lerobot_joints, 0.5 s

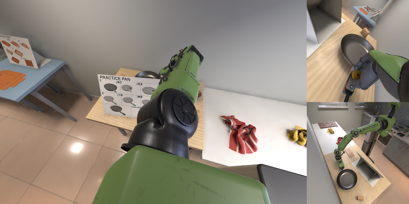R joints -57 78 39 47 79, 158 -733 74, -9 -4 -100, 100 -5 -9, 26, tips 15 25 124, 24 66 126, 6 66 125, -10 41 57. Torso joints 817. Base. Head -74 56. Camera 70 -69 700, 15 -54 -83, -96 -27 0
{"j1.pos": -57.2, "j2.pos": 78.0, "j3.pos": 39.3, "j4.pos": 47.0, "j5.pos": 78.5, "grip.pos": 27, "thumb_x.pos": 14.6, "thumb_y.pos": 25.5, "thumb_z.pos": 124.0, "index_x.pos": 23.9, "index_y.pos": 66.0, "index_z.pos": 125.6, "middle_x.pos": 6.2, "middle_y.pos": 66.0, "middle_z.pos": 125.0, "ring_x.pos": -9.8, "ring_y.pos": 40.9, "ring_z.pos": 57.5, "t1.pos": 816.7, "forward.pos": 0.0, "left.pos": 0.0, "turn_left.pos": 0.0, "pan.pos": -74.5, "tilt.pos": 55.6}

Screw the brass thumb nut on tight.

{"j1.pos": -51.8, "j2.pos": 73.0, "j3.pos": 34.5, "j4.pos": 45.2, "j5.pos": 118.6, "grip.pos": 10, "thumb_x.pos": 16.1, "thumb_y.pos": 36.4, "thumb_z.pos": 121.5, "index_x.pos": 22.9, "index_y.pos": 60.1, "index_z.pos": 124.2, "middle_x.pos": 6.0, "middle_y.pos": 60.2, "middle_z.pos": 123.3, "ring_x.pos": -9.8, "ring_y.pos": 41.7, "ring_z.pos": 56.3, "t1.pos": 816.8, "forward.pos": 0.0, "left.pos": 0.0, "turn_left.pos": 0.0, "pan.pos": -74.4, "tilt.pos": 55.6}
